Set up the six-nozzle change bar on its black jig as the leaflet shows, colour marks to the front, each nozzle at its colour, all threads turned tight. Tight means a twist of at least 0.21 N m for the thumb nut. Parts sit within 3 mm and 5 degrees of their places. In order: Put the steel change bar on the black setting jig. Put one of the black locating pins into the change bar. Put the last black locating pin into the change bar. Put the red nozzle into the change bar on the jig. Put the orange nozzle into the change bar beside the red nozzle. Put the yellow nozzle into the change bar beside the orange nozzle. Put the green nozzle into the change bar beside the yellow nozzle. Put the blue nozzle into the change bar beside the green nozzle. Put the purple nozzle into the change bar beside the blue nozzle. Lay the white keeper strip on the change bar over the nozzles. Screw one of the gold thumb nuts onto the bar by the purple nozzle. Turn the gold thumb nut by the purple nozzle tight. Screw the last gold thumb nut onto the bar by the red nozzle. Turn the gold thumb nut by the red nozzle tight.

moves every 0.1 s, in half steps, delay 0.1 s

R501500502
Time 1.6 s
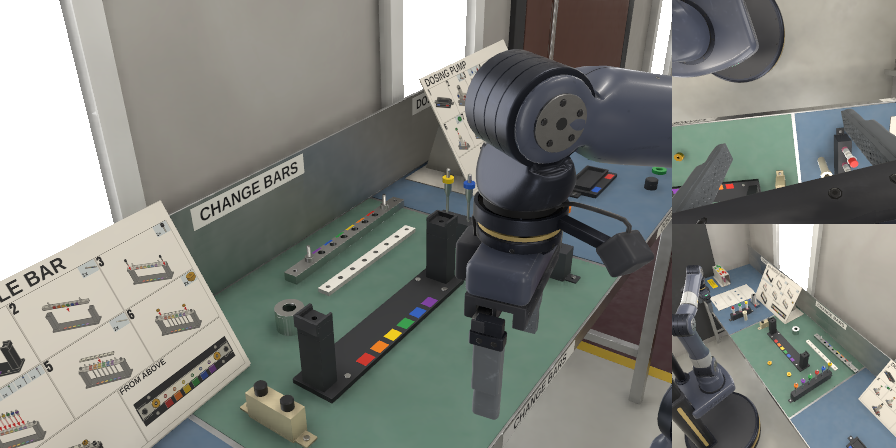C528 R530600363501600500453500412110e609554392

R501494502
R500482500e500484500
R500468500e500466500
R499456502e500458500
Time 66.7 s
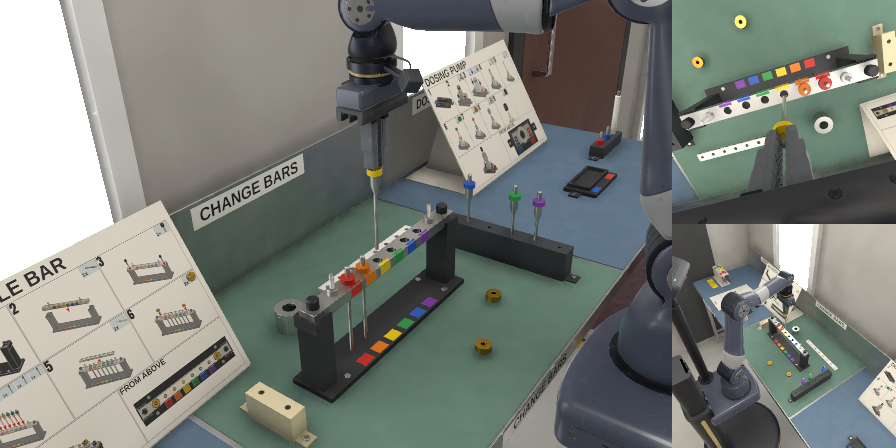C528 R508601480500600500438500421007e586532448

hold
hold
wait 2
R503500503
hold
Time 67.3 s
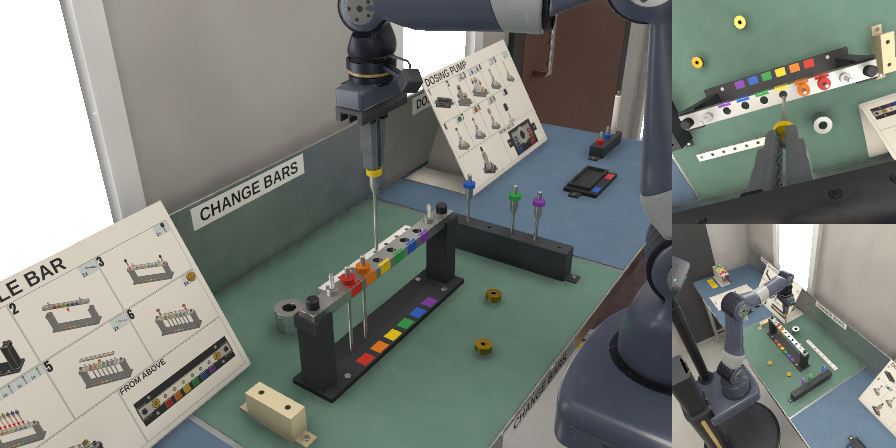C528 R507601480500600500438500421007e586532448

R503498503
hold
hold
hold
R502512499
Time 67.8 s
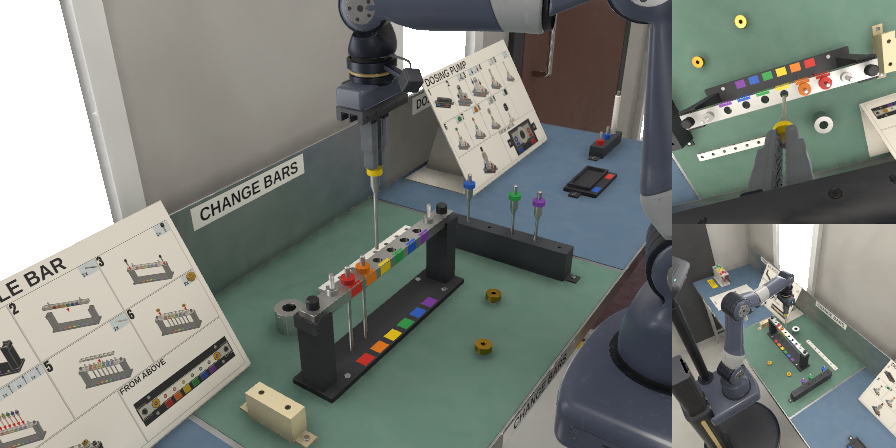C528 R508601480500600500438500421007e586532448

R502526499
R502536499
R502542501
R502554501
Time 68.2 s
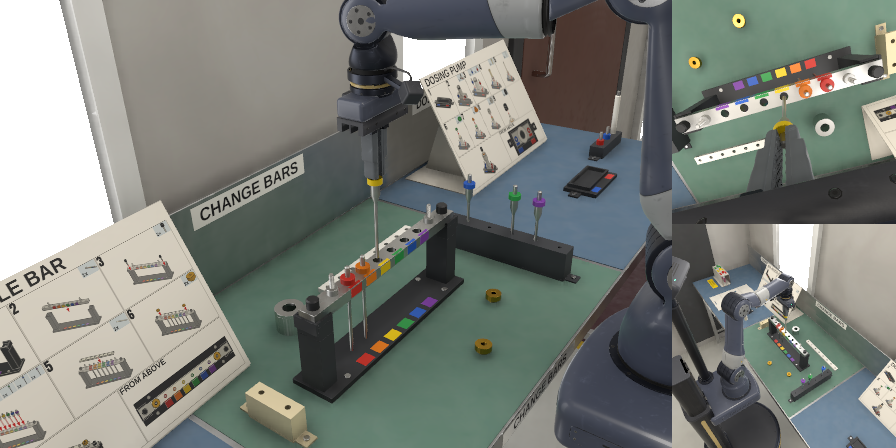C528 R508606480500600500438500421007e585533448

R502568501
R500576500
R502576501
R502574501
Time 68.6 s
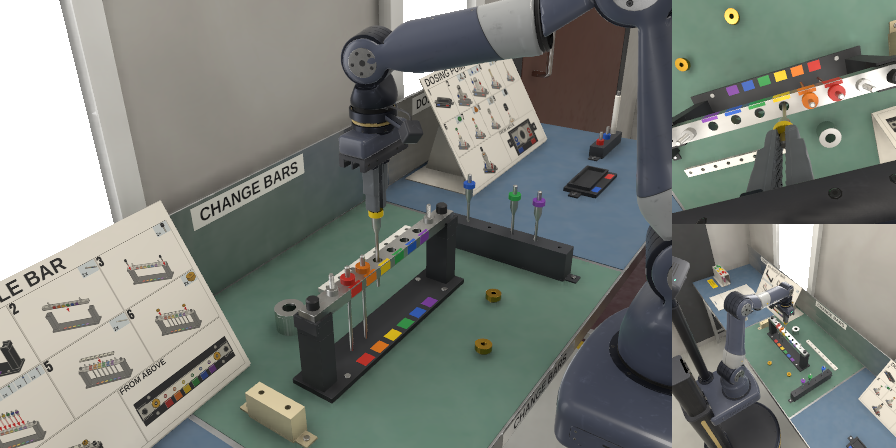C528 R508621480500600500438500421007e582534450

R502572501
R502556501
R502538501
R502520501
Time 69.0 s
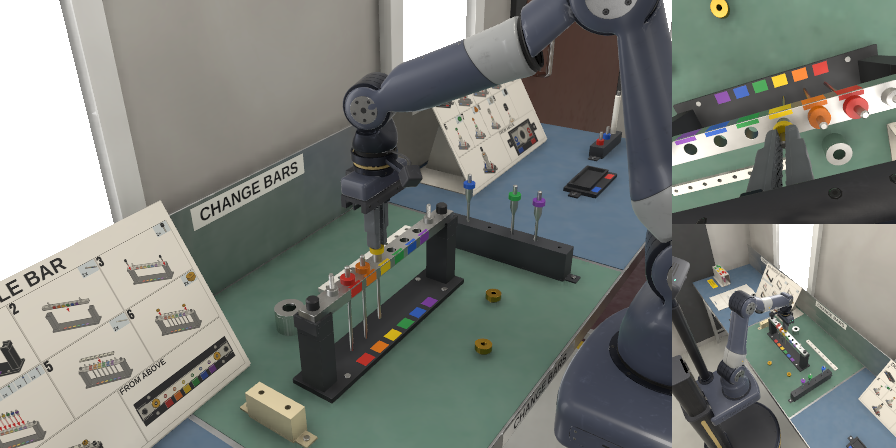C528 R508636480500600500438500422007e576536452

R502510501
hold
hold
R502498501
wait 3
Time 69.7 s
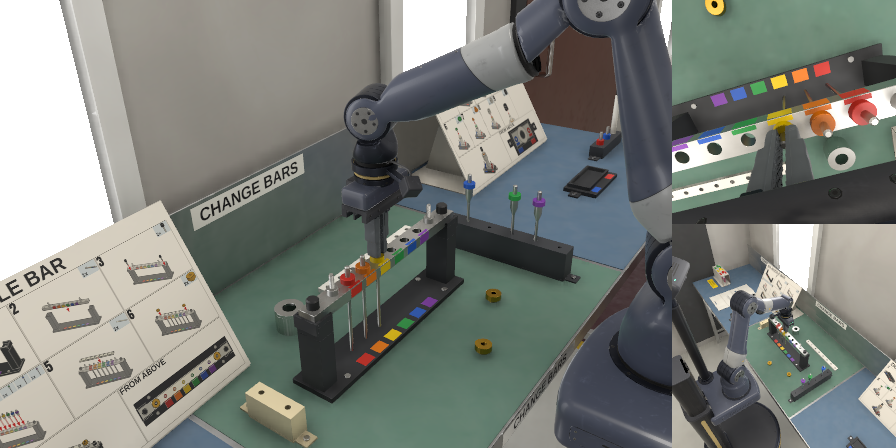C528 R508639480500600500438500422007e575537452

R502500501500500500517
hold
hold
hold
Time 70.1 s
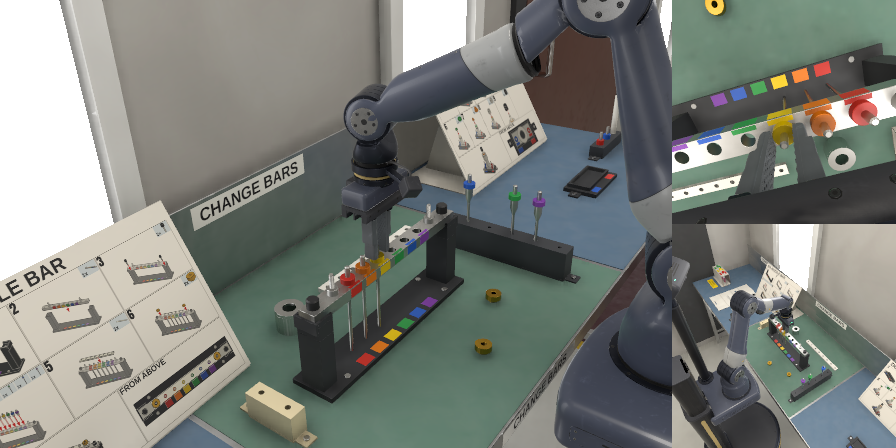C528 R508639480500600500438500422023e575537453

hold
hold
R502482501
R504464501
R516446511
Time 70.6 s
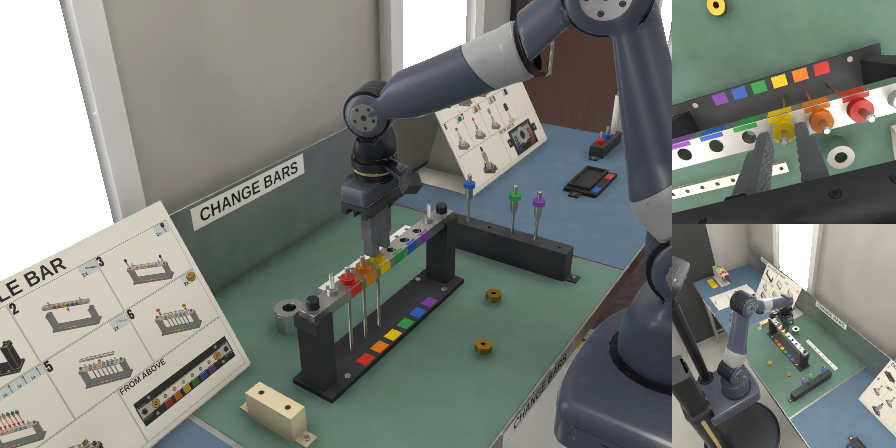C528 R508637480500600500438500422024e576536452

R532436524
R561450547
R586470567
R598488577
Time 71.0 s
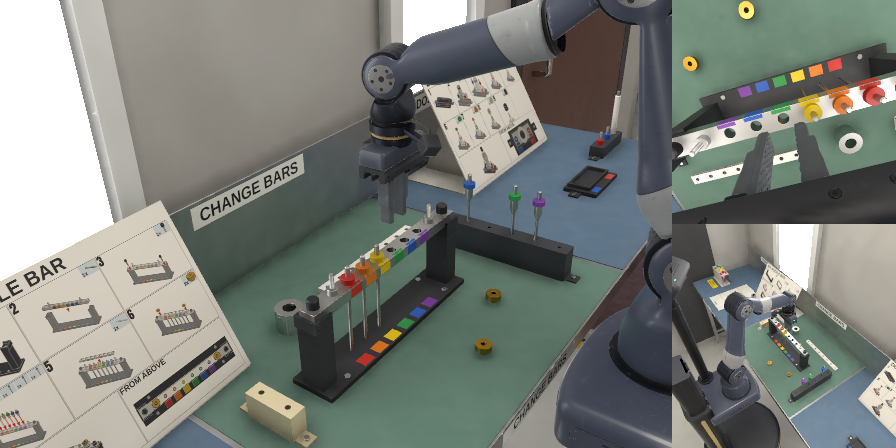C528 R520625490500600500438500422024e587532451

R600500578500500500503
R599508580
R599510580
R599508580
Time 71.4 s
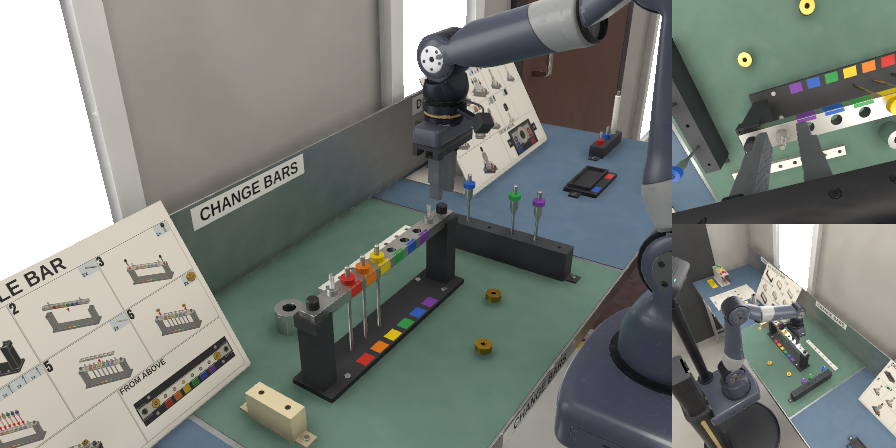C528 R539626505499600500438499422027e594531452

R599508580
R599510582
R597512579
R591516573
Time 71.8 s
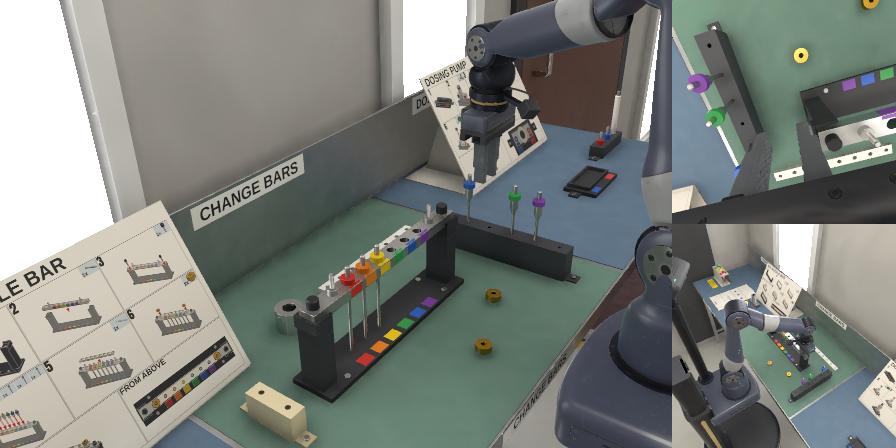C528 R563628524499600499438499422027e599531458

R577522563
R554528543
R529528523
R512522510
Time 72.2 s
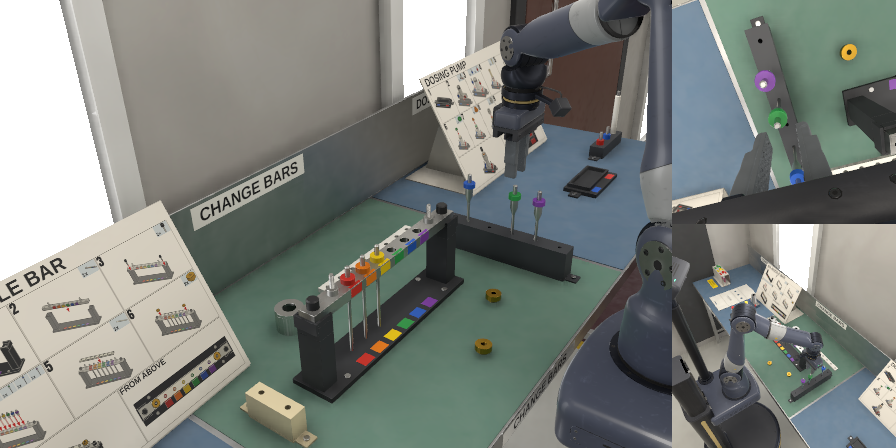C528 R574633534499600499438499422027e600533463

R503514503
R502506501501502498500
hold
hold
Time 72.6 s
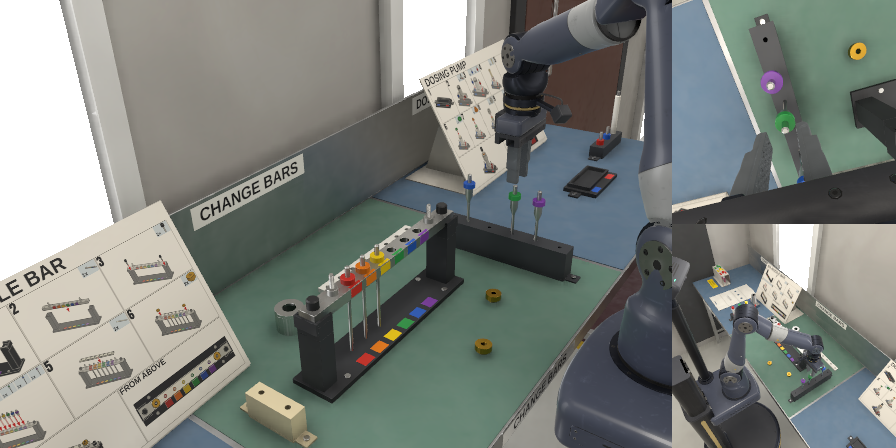C528 R575635535500600500437500422027e600533466

hold
hold
R498500499
R499500498
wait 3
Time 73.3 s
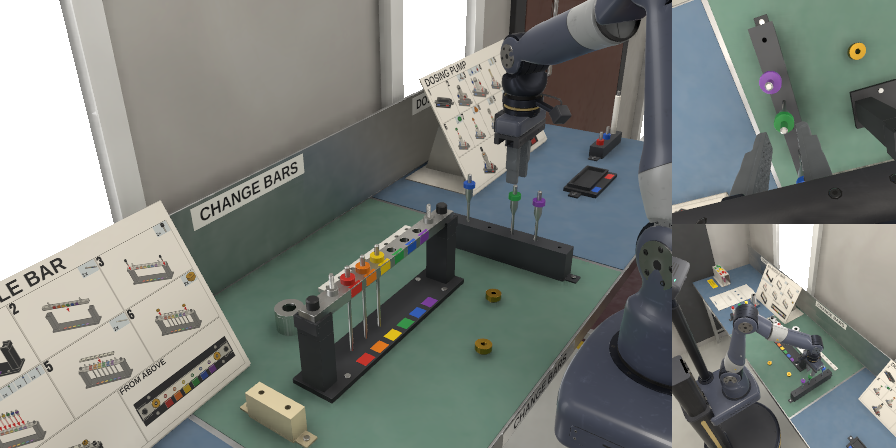C528 R575635534500600500437500422027e600533466

R500510500500500500493
R500522500
R500528500
R500528500
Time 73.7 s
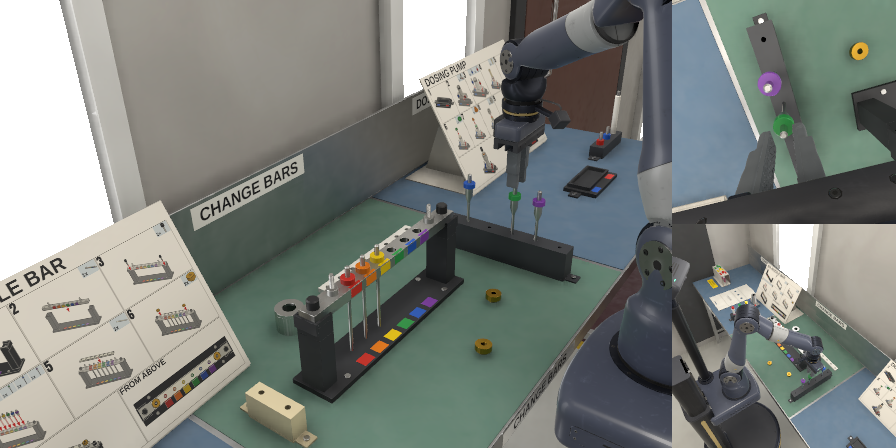C528 R575639534500600500437500422020e599534467

R500518500
R500510500
hold
hold
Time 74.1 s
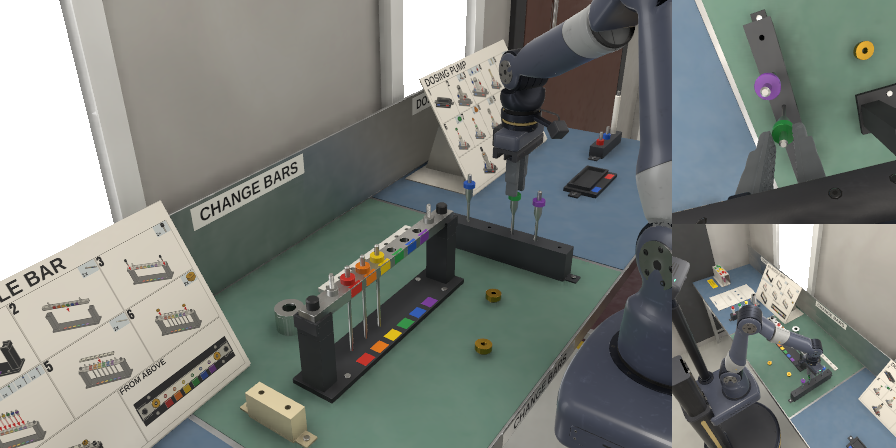C528 R575642534500600500437500422020e598535469

R500500500500500500480
hold
hold
hold
hold
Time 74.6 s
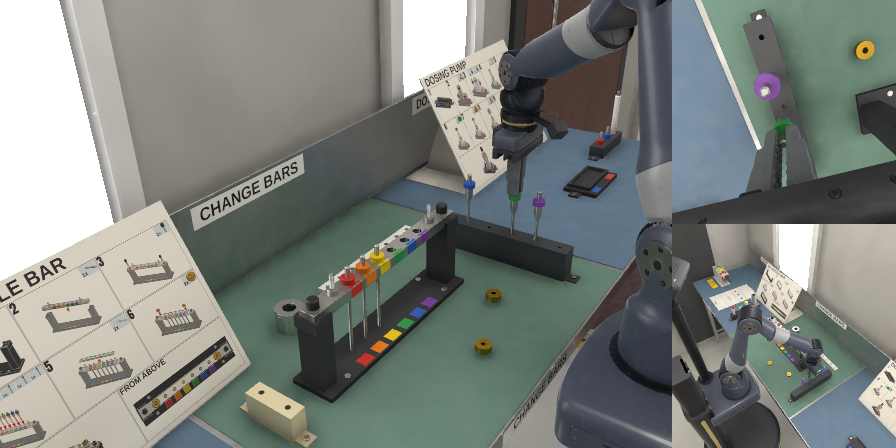C528 R575642535500600500437500422007e598535469

hold
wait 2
R502484499
R502466499
R501438498
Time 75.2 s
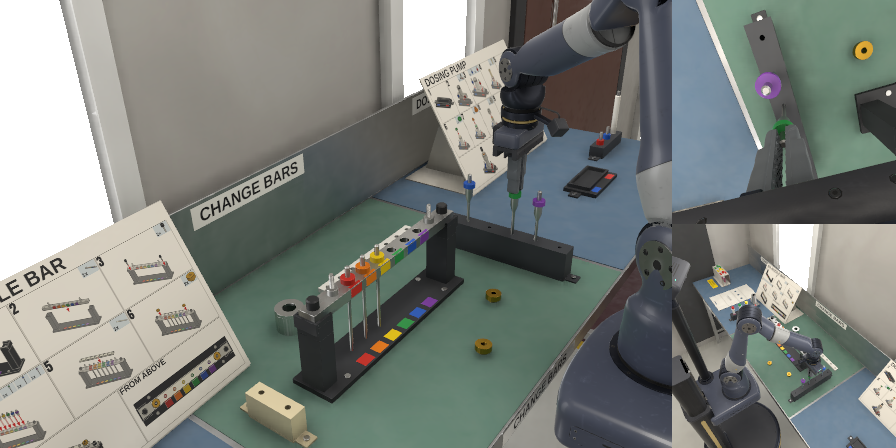C528 R575640534500600500437500422007e599535469

R499414498
R497394495
R492384491
R475388478
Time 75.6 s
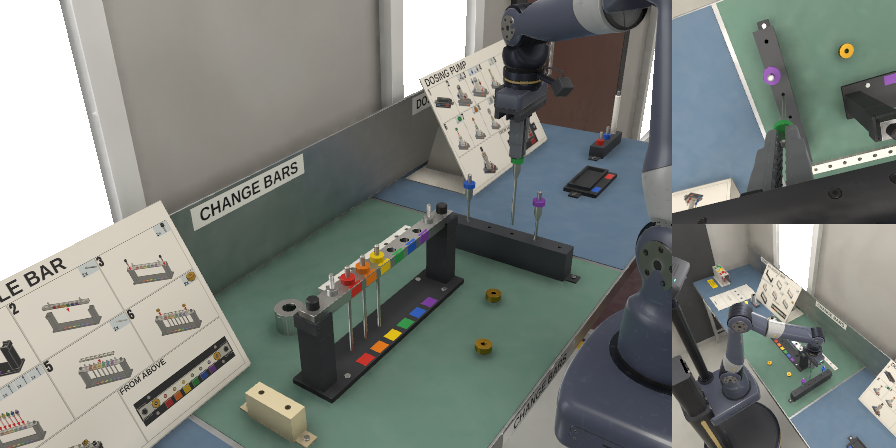C528 R574617534500600500437500422007e602531458

R456398464
R436420450
R418442438
R408462431
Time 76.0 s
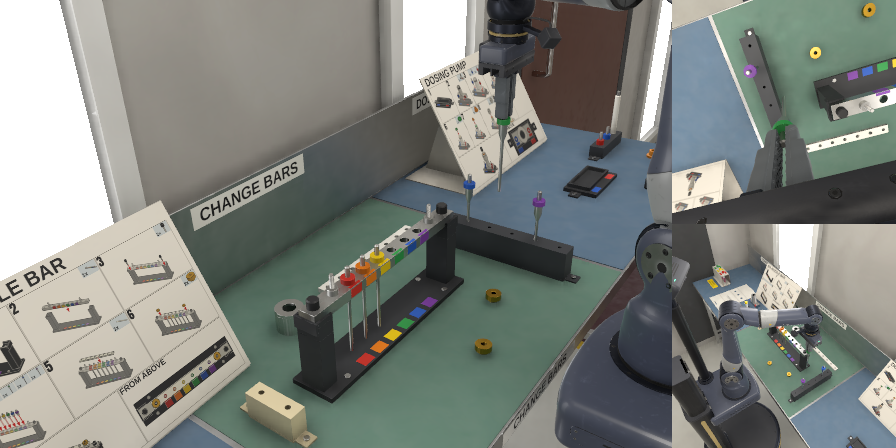C528 R563600525501600500437500422007e603530452

R405480426
R403496425499498502500
R405504428
R405512428499500502500
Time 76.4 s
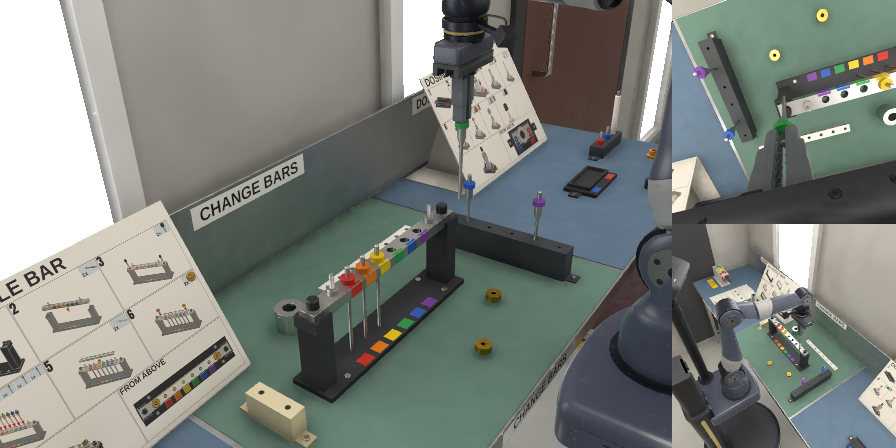C528 R542596509501600500438501421007e601530448

R405516428
R411518434
R420516439
R438512454
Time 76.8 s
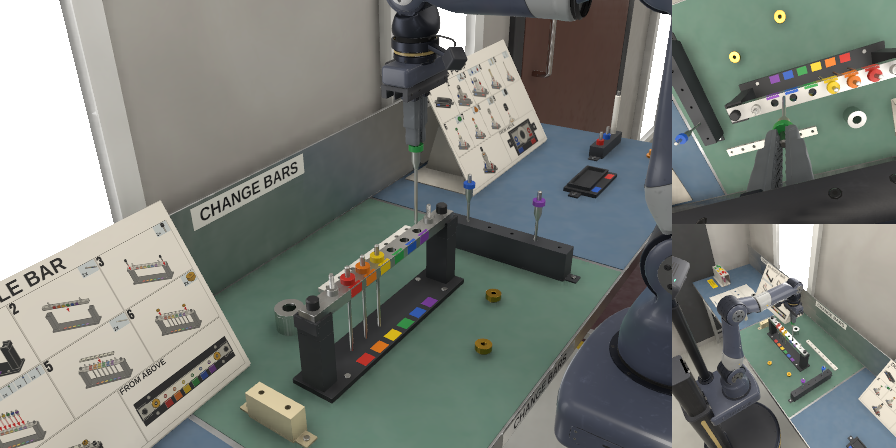C528 R522599494501600501438501422007e594531449

R459508469
R478506483
R490504491
R497500497
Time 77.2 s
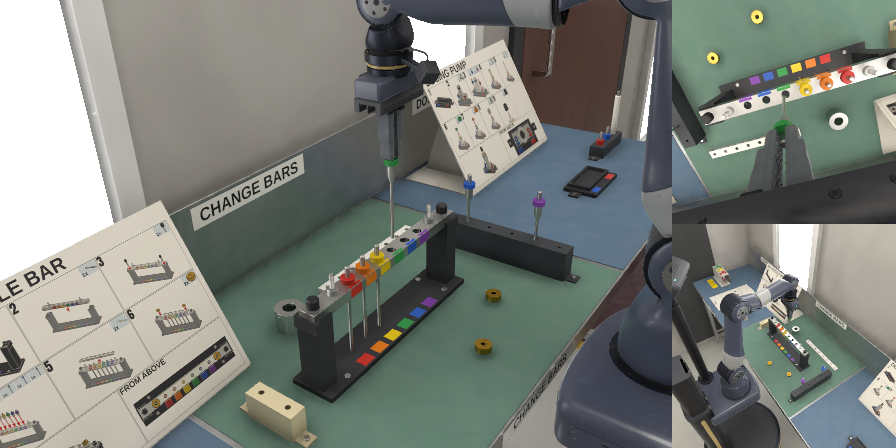C528 R514601487500600500438500422007e589532449

hold
hold
R502500501
hold
hold
R504500501
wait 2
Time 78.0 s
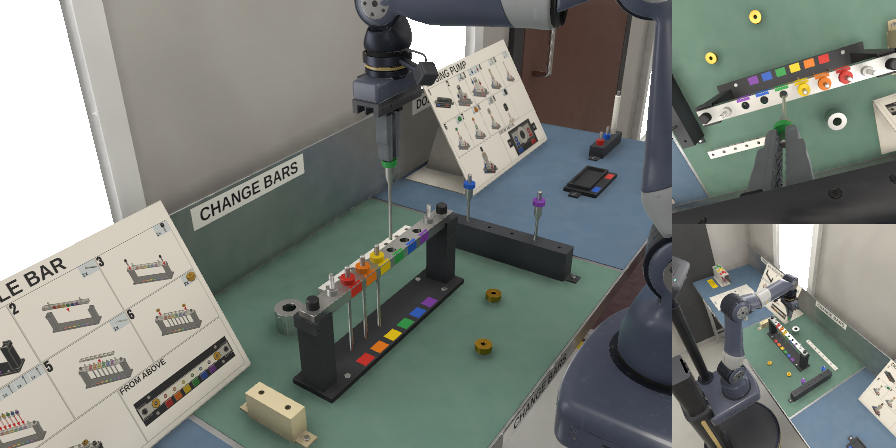C528 R513601487500600500438500422007e589532449

hold
R502510501
R501524502
R499536502
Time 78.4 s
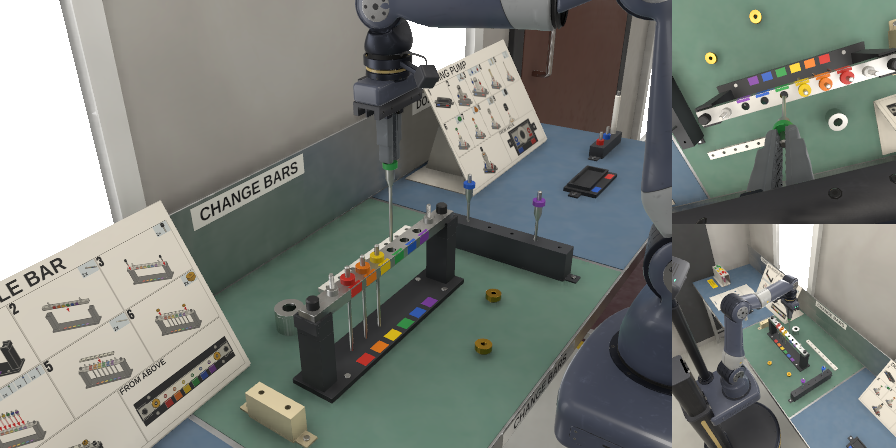C528 R514603487500600500438500422007e588532449

R500542500
R502556501
R502568501
R502574501
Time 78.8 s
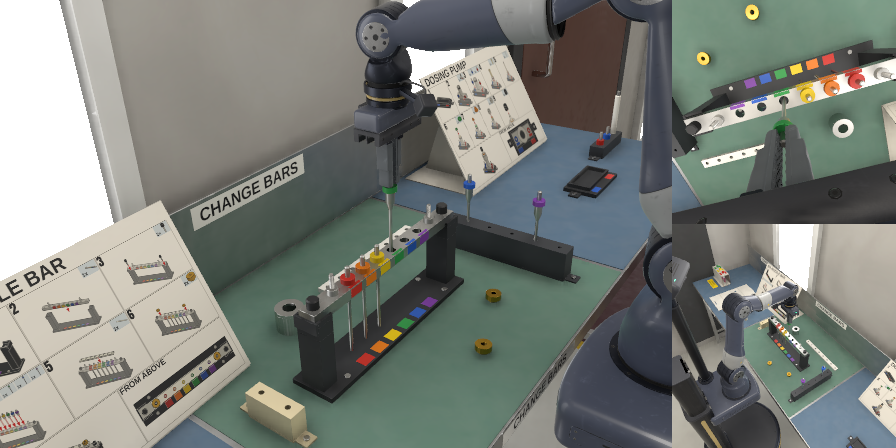C528 R513614488500600500438500422007e587532450

R502574501
R502576501
R500570500
R500556500
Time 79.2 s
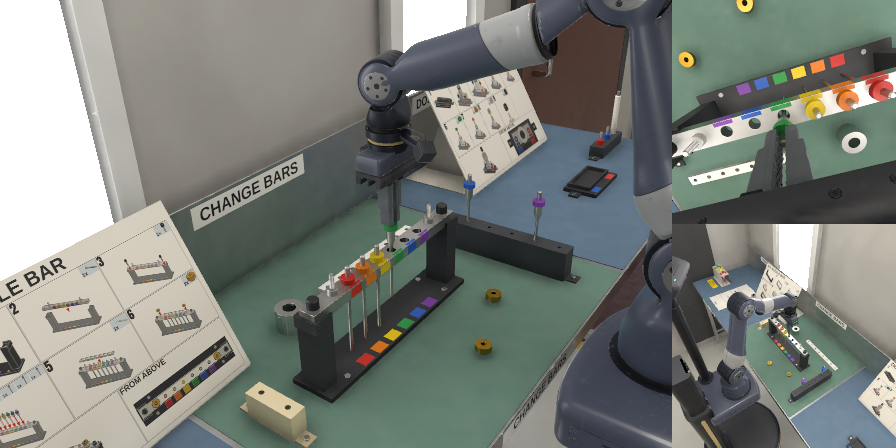C528 R514631488500600500438500422007e582534453

R502538501
R502520501
R502508501
R502504501
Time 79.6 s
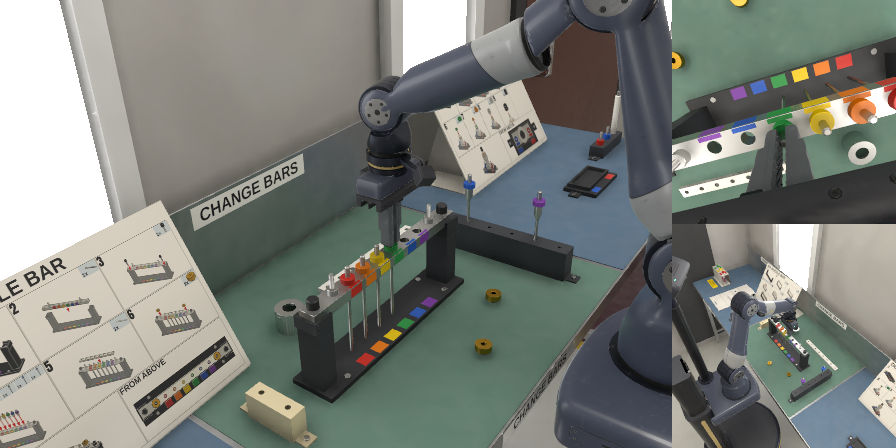C528 R513639488500600500438500422007e578536455

hold
hold
R502500501500500500517
hold
hold
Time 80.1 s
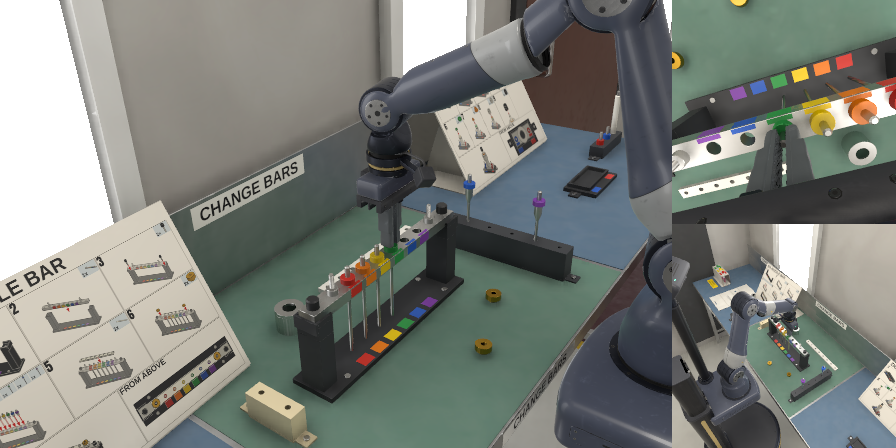C528 R513639488500600500438500422012e578536455

hold
hold
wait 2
R502482499
R504462501
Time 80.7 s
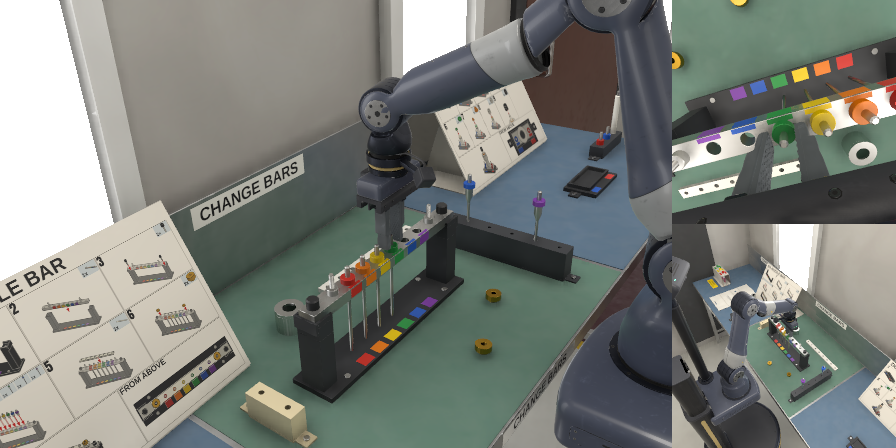C528 R513639488500600500438500422024e578536454

R512442516
R526434537
R548450564
R565472590500500500503
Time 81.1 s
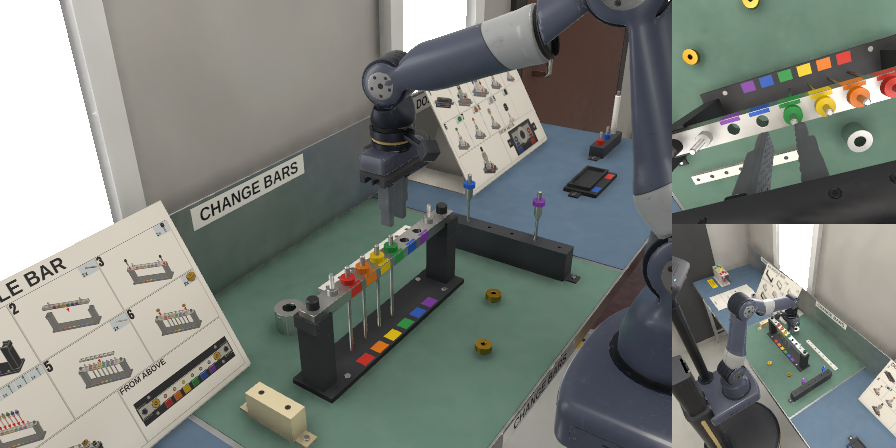C528 R516628491500600500438500422024e583534453

R574492603
R575504606
R575510606
R575510606
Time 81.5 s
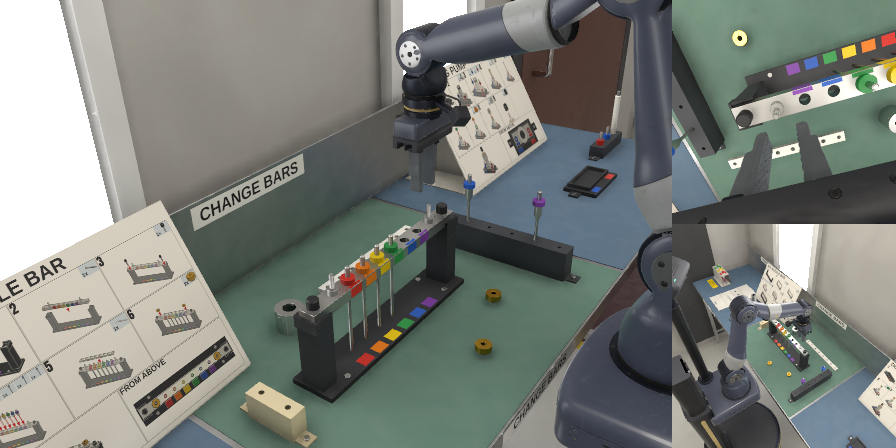C528 R531625513500600500438499422027e588534459

R574510608
R573512605
R567518597
R559522582
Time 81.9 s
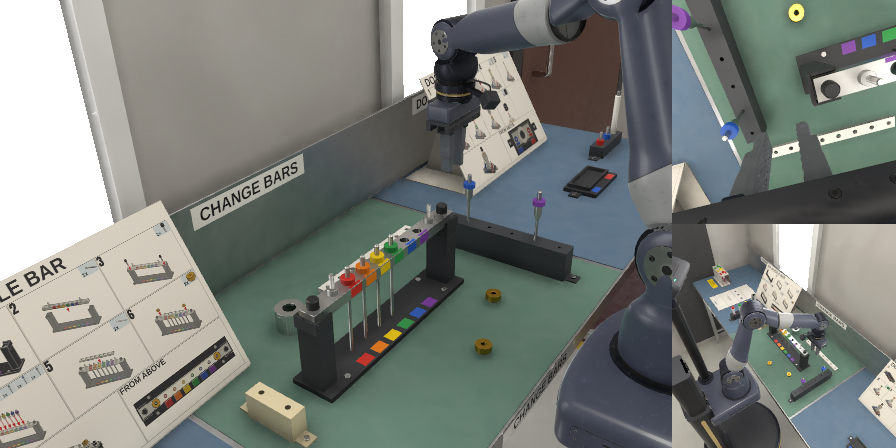C528 R547628536499600499438499422027e589537470

R541528558
R523530534
R509522513
R502512501
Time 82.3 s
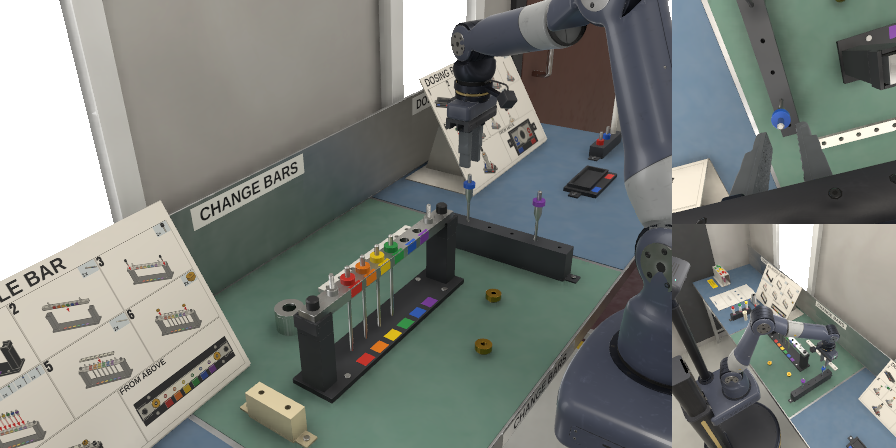C528 R556633549499600500438499422027e590541479

R501506498
hold
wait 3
R501498498
hold
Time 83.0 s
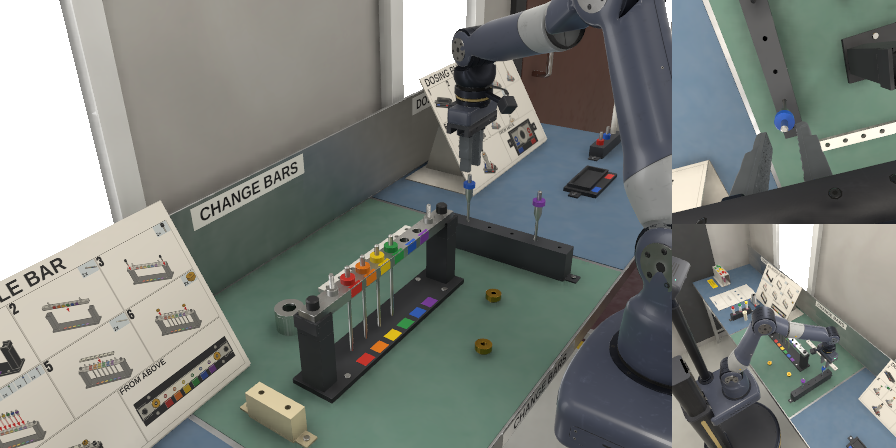C528 R556635550500600500438500422027e590541480

R501498498
R501498498
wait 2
R501510498500500500493
R501524498
R502530499
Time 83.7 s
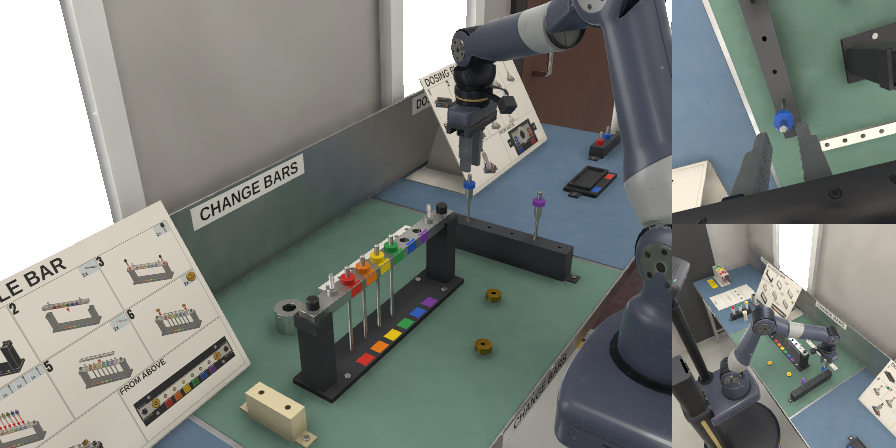C528 R556636550500600500438500422026e590541480

R502528501
R501518498
R501510498
hold
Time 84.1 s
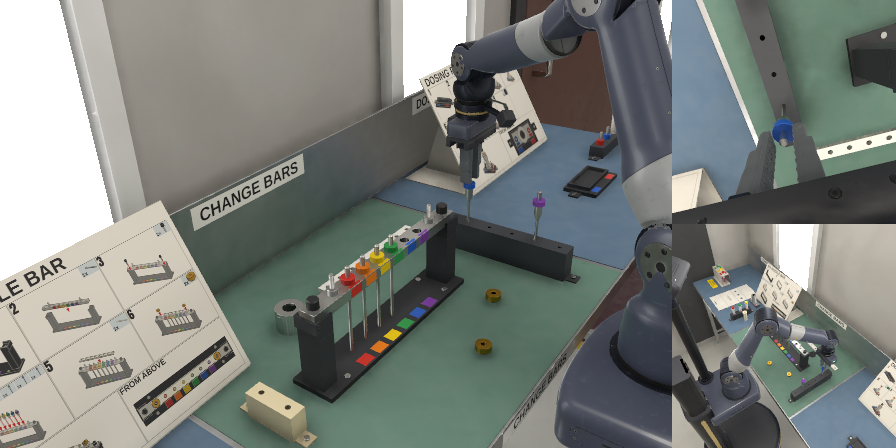C528 R556642549500600500438500422020e589543482

hold
R502498501500500500480
hold
hold
